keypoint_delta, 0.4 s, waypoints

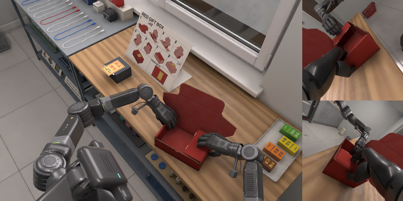R 233 1026 541, -29 92 28, -77 -39 51, 46, tips 15 17 124, 21 78 126, 4 77 125, -13 78 122, -27 79 109. L 69 1080 701, 18 98 2, -75 12 65, 3, tips 15 -43 122, 20 -62 125, 4 -61 124, -12 -60 120, -28 -60 109. Base. Camera 1115, -1 78 63, 100 1 0

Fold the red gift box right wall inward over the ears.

R479517527555498471564538462t501508499i499495499m500498500r500494500l500494500 L501508500501500498495501503t502478489i500513496m501509497r500503499l501501500 B500500500
